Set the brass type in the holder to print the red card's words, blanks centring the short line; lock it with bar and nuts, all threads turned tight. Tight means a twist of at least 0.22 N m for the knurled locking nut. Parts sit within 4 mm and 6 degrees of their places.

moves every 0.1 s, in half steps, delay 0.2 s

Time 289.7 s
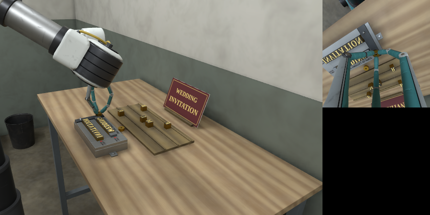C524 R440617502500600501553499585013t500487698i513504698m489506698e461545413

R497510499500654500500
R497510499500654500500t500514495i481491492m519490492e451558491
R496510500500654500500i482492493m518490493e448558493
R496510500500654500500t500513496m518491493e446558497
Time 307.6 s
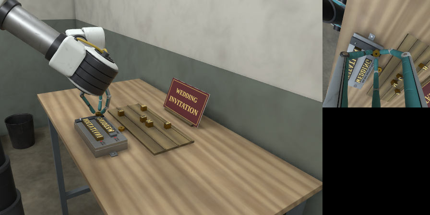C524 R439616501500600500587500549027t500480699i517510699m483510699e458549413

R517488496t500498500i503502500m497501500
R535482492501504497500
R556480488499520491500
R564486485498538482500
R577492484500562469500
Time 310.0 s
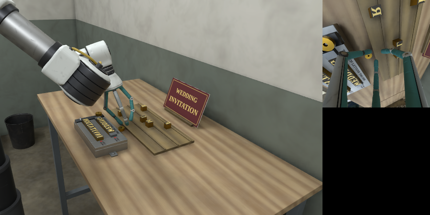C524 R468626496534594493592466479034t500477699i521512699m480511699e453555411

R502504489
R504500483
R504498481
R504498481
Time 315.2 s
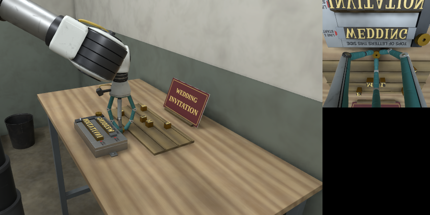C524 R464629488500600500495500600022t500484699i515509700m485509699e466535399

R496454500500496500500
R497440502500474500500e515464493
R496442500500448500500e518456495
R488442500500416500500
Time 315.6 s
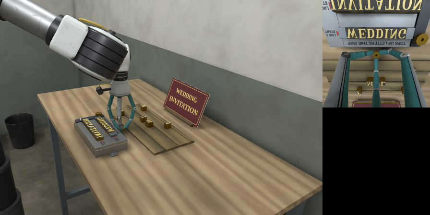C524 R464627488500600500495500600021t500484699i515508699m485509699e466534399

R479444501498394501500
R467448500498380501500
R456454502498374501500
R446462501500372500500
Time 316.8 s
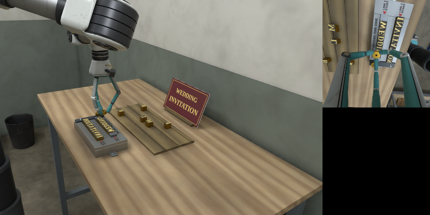C524 R446610488500600500404500474021t500484699i515508699m485508699e472518403

R435500501500370500500
R435502501500370500500
R433504502500372500500
R436506500500376500500
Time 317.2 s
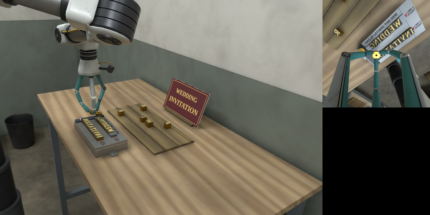C524 R436610488500600500444500417021t500484699i515508699m485508699e473515408

R439508501500384500500
R450516499498410501500
R462520500498436501500
R477516501
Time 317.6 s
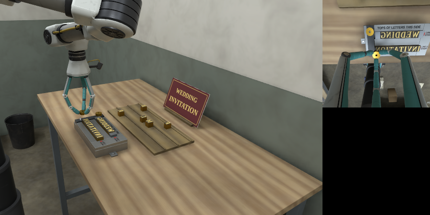C524 R426611488501600500510500401021t500484699i515508699m485508699e474513415

R488508500501484502500
hold
hold
hold
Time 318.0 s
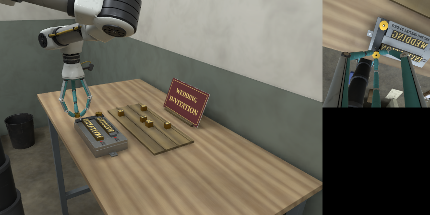C524 R421614488500600500537500407021t500484699i515508699m485508699e473513419

hold
R498498504499500498500
R500500507496500498500
R501500513
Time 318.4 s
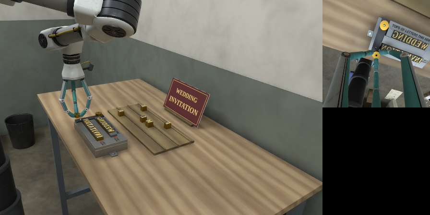C524 R421614488500600500538500407021t500484699i515508699m485508699e473513419

R504500517496500498500
R505498516
R504500514t500506498i489495496
R505500511
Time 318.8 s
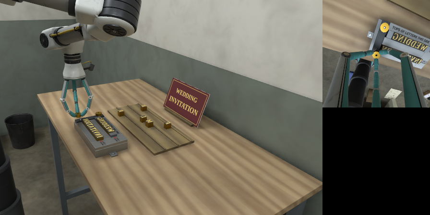C524 R422614490501600498538498407021t500484699i515508699m485508699e473513421

R501504509
R499506506
R497510502
R498510501i491494496
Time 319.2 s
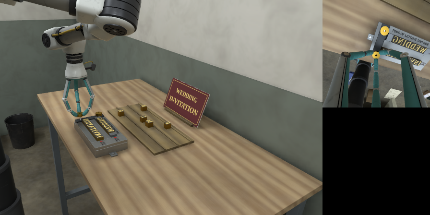C524 R423615491501600498538498407021t500483699i514509699m485508699e473513423

R498512501
R498510501
R498508501
hold
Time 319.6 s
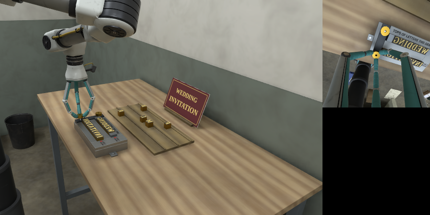C524 R423617492501600498538498407021t500483699i514508699m485508699e473514423

hold
hold
R497500499502546499500
R499498498504592500500
R499498498504632500500
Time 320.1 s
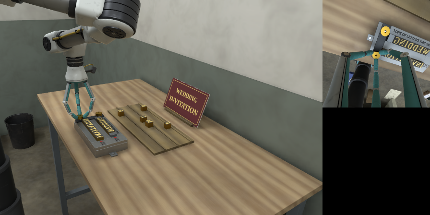C524 R423618491501600498538498407021t500484699i514508699m485508699e473515423

R499498498504646500500
R498498501502650499500
R498498501502650499500
R498498501501650497500t500506499i489496497m508493497
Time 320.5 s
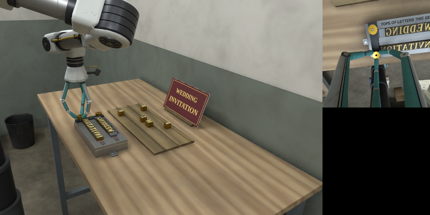C524 R423618491500600500482500402021t500483699i515507698m486509699e471521418

R498498501501650497500
R498498501500652500500
R498498501500652500500
R498498501502652499500e477548475
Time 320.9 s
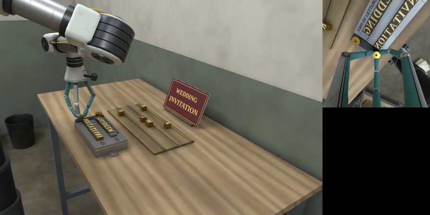C524 R423618491501600500416501447021t500483699i515508699m486509699e468530414

R498500501502652499500
R498500501502650499500
R498498501500650500500i488496496m507492497
R497498499500650500500
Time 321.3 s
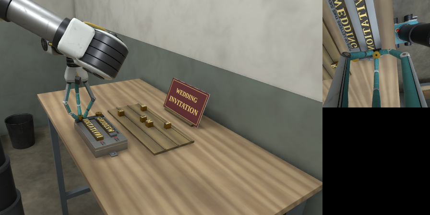C524 R423618491501600500404501526021t500484699i516508699m486509699e464539411

R497500499500652500500
R498500501502652499500
R498500501502652499500
R498498501502652499500e455554486
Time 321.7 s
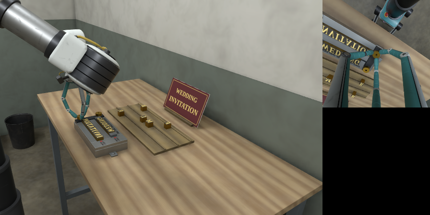C524 R423617491500600500454500589021t500484699i516508699m486508699e459547408

R498498501502652499500
R498498501502652499500e469534492
R498498501502650499500t500507498i488497496e484516494
R498498501500650500500e490510495
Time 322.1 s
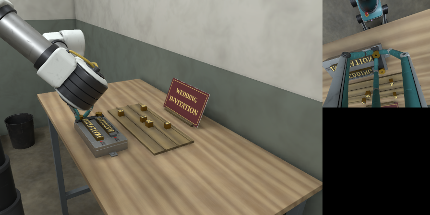C524 R423618491500600500534500594021t500483699i515508699m486508699e452557406

R498498501500650500500e495504496
R498498501500652500500e498502497
R497498499502652499500e494506494
R497498499502652499500
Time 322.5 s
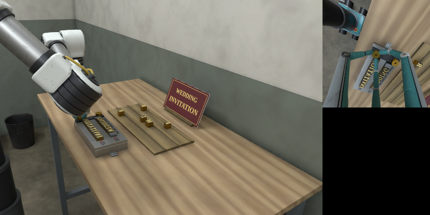C524 R423618491500600500592500538021t500483699i515508698m485507699e449560405

R497498499502644499500i490497497e459540491
R497498499500606500500
R497498499499560498500
hold
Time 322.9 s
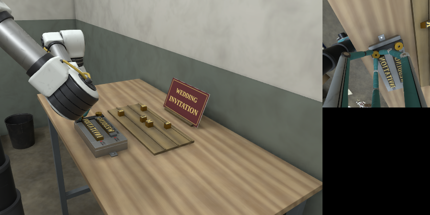C524 R423618491500600500591500458021t500483699i514508698m485507699e446563405

R498498501
hold
hold
R498492501t500504499i495498499m504497499
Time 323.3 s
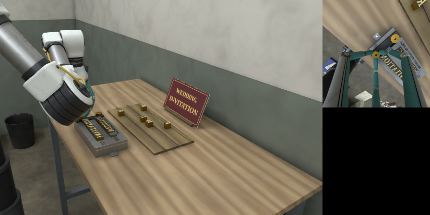C524 R423618491501600500577499436021t500483699i514508698m485507699e443566405

R498484501500492500500t500501500i501500500m501500500
R498480501500452500500t500499500m499500500
R498482501500406500500t500498500i501501500m499501500
R496488500500368500500m498501500e559440500
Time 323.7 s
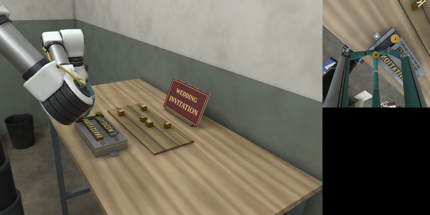C524 R423617491501600500578499438023t500482700i515508699m484508699e443566405

R496494500498350501500t500503500i499500501m502501501e563432503
R497496499498346501500t500505500i497499501m504499501
R497498499498344501500t500505500i497498500
R497498499498344501500t500504498i495497498m505497498
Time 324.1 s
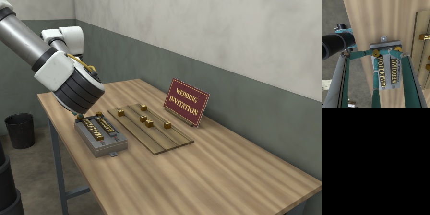C524 R423615491501600500600499501023t500483700i515509699m484509700e450558406

R497498499498342501500t500510496i487493495m513493495e548436508
R498498501498342501500t500500501i500500501m501500500
R497498502498342501500t500497502m497502502
R497498502498342501500
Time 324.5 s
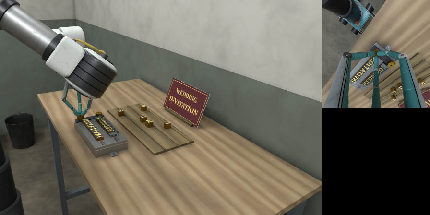C524 R424615491501600500564499577002t500492697i506503696m494503697e458549408

R496498500498342501500e534438512
R497498499498342501500
R497498499498344501500
R498498501498344501500
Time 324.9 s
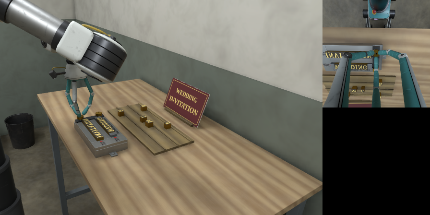C524 R423615492501600500483500599014t500486700i512507700m488507700e464539411

R498498501500342500500
R498498501500342500500e523440518
R497498499500342500500
R497498499498342501500
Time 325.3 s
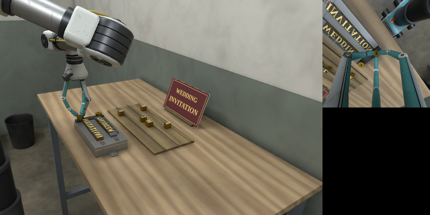C524 R424615491501600500414501552014t500486700i512507700m488507700e468530414

R496498500497342499500
R496498500497342499500
R497498502500342500500
R498498501500342500500e512438523
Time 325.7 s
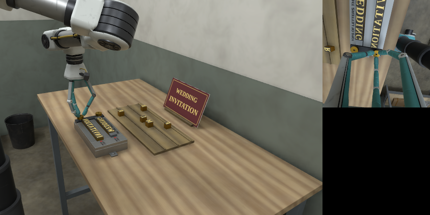C524 R423615491501600500405500468014t500486700i512507700m488507700e472521417

R498498501498342501500
R497500499498342501500
R497504499498358501500
R497510499500436500500
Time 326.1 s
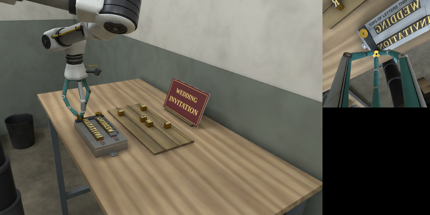C524 R423615491501600500463500407014t500486700i512507700m488507700e473512422

R497514499500528500500
R499514498502602499500
R500514500500638500500m499501501
R500512500500650500500
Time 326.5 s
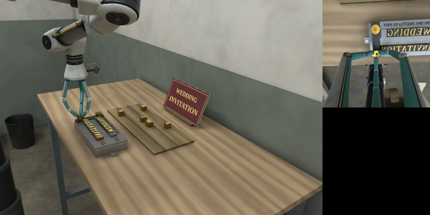C524 R423616492500600500493500400015t500486700i513506700m489506698e474507425

R500512500500654500500i498501500m498502502
R499512498499654498500
R499512498499654498500
R499512498499654498500e484560467
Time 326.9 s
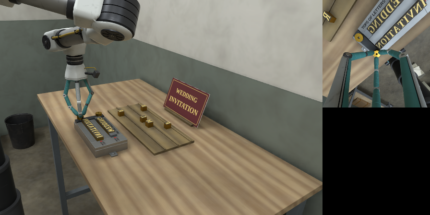C524 R423616492500600500424500435015t500486700i513507699m489507698e473516420

R499512498502656499500i497502500m497501503e481560467
R497512499502656499500i496502500m496501503
R496512498500656500500
R497512499500654500500i495503500m495502503
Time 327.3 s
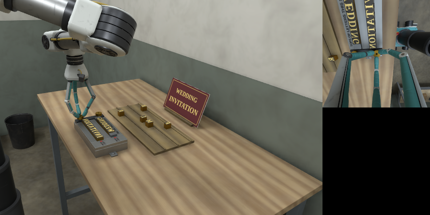C524 R423616492500600500401500511015t500486700i514506699m490507698e470525416

R497512499500654500500m495503504
R497512499499654498500i495504500m494503504
R499512498499656498500i495504500m494504504e469558477
R498512497498656501500m493505504
